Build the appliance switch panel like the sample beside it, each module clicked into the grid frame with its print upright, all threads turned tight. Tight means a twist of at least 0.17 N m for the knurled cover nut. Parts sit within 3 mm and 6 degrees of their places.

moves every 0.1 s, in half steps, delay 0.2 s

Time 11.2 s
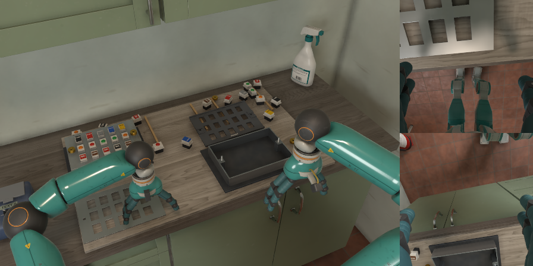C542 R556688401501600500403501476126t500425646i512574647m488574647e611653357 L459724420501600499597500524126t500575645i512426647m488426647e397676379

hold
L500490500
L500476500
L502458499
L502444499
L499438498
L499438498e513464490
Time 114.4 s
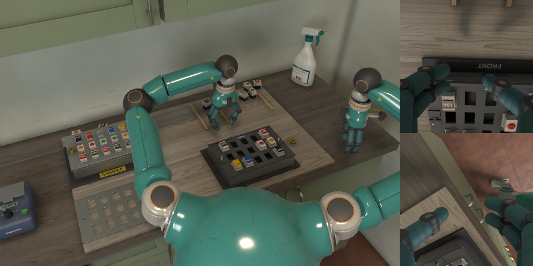C542 R612706469500600500490500401045t500469645i512530646m488531647e658674416 L511715509498600501593501536040t500529645i512472647m488472647e442673481

L392500509e420506457
L392500511
L393500508500502500500
L392500509
L392500509
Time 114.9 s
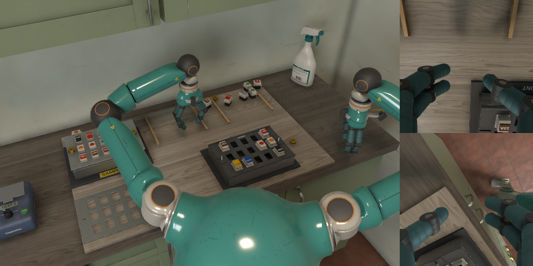C542 R612706469500600500490500401045t500469645i512530646m488531647e658674416 L481715511499600500594501535040t500529645i512472647m488472647e420676469

L393500508500500500500
L394500510500502500500
L392500511
L392500509
L392500509500500500500e472500457
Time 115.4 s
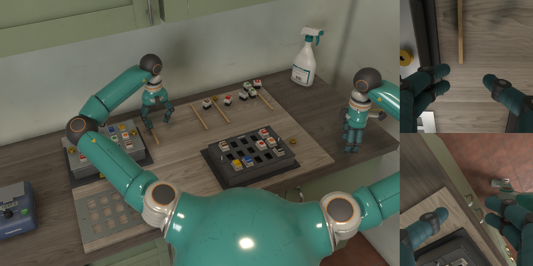C542 R612706469500600500490500401045t500469645i512530646m488531647e658674416 L452715513499600500594501533040t500529645i512472647m488472647e407679456

L392500509500502500500
L393500508
L393502508
L394500510500500500500
L394500510500502500500
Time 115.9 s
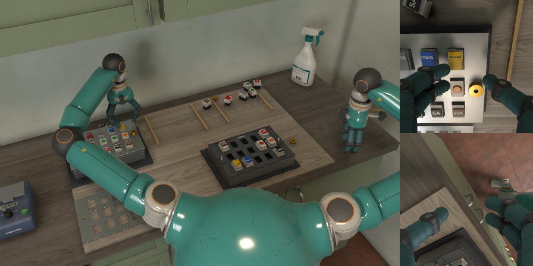C542 R612706469500600500490500401045t500469645i512530646m488531647e658674417 L422715516500600500595500532040t500529645i512472647m488472647e401680447

L393500508
L393500508
L394502510
L402510509500502500500
L417520508
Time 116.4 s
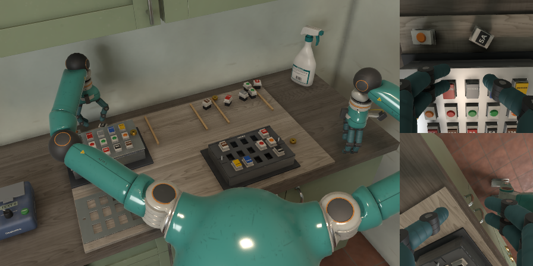C542 R612706469500600500490500401045t500469645i512530646m488531647e658674417 L392715518500600500595500532040t500529645i512472647m488472647e401681449

L448530506
L478534504
L494522502
hold
hold
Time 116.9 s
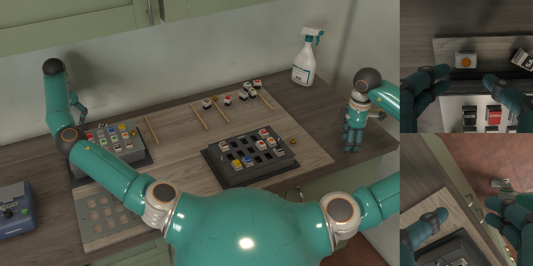C542 R612706469500600500490500401045t500469645i512530646m488531647e658674417 L377722519500600500595500531040t500529645i512472647m488472647e403683452

hold
L500520506500496500500
L500542511500492500500e498506501
L500548511e498506494
L500538506502498499500
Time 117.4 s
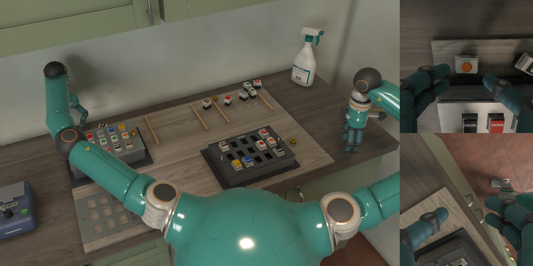C542 R612706469500600500490500401045t500469645i512530646m488531647e658674417 L377726520500600500594500533040t500529645i512472647m488472647e402684453

L499524503
hold
hold
Lt500496500i500505500m500505500
Lt500489500i500506500m500511500
Lm500505500
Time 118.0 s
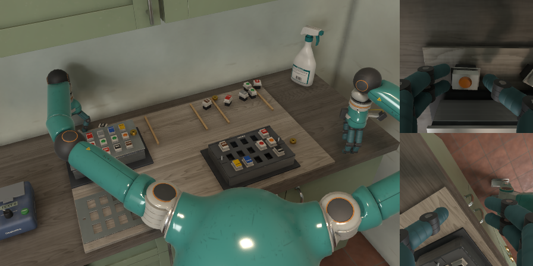C542 R612706469500600500490500401045t500469645i512530646m488531647e658674417 L376732521500600500594500534040t500529645i512472647m488472647e402685452

Lt500495500i500506500m500506500
Lt500498499i500503499m500503499
Lt500493497i500506498m500508498
Lt500488496i500509497m500510497
Lt500490497i500507498m500508498
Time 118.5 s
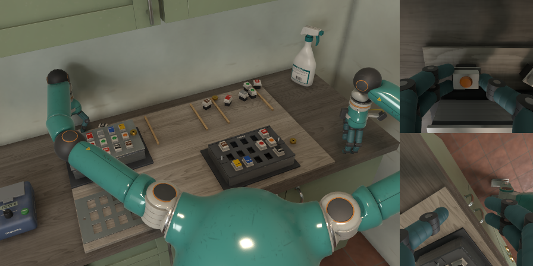C542 R612706469500600500490500401045t500469645i512530646m488531647e658674417 L376732521500600500594500534028t500523646i512477647m488478647e402685452

hold
Lm500508497
L500496500
L500478500
L502456499
L502430499500502500500
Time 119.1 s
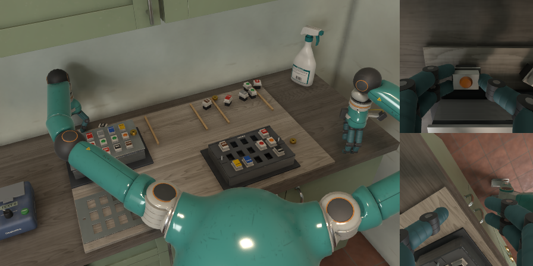C542 R612706469500600500490500401045t500469645i512530646m488531647e658674417 L376730521500600500594500534027t500522645i512478647m488478647e402685452

L509416496500508500500
L538426487501516502500t500490497i500507498
L569446479501520502500t500491497m500508498
L588470473498524501500t500489497i500508498m500509498
L600490471498526501500t500488496i500509497m500510497
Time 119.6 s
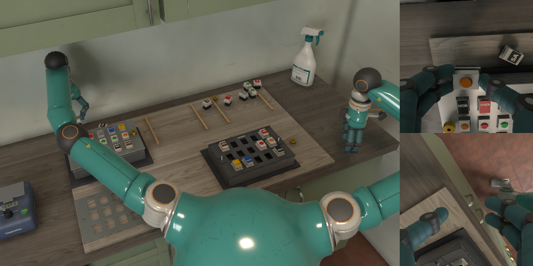C542 R612706469500600500490500401045t500469645i512530646m488531647e658674417 L382713520500600501596500526027t500522645i512478647m488478647e404680453

L604502469500528500500t500487495i500510497m500511497
L603504467499530498500
L603502467499532498500
L605502471499534498500
L605502471499534498500
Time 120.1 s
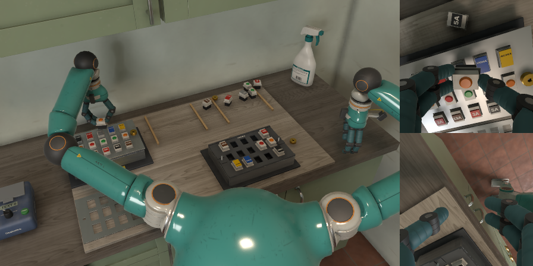C542 R612706469500600500490500401045t500469645i512530646m488531647e658674417 L412710511499600501600501497026t500522645i512478647m488478647e398680442

L607502470499534498500
L605500471499534498500e510490513
L604500469499536498500
L604500469500536500500
L605502471498534501500
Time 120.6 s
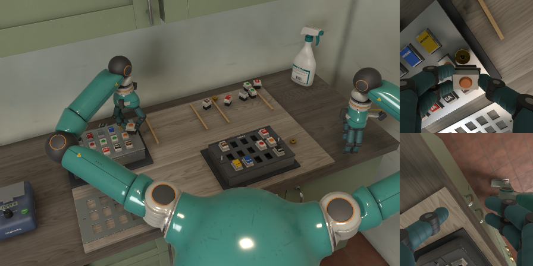C542 R612706469500600500490500401045t500469645i512530646m488531647e658674417 L441710502499600502594501465026t500522645i512478647m488478647e400678445

L603500472497534499500t500489497i500508498m500510497
L602500470499536498500t500491497i500507498m500509497
L602500470500534500500e540482546
L604500469500534500500t500491497m500508498
L604500469500532500500
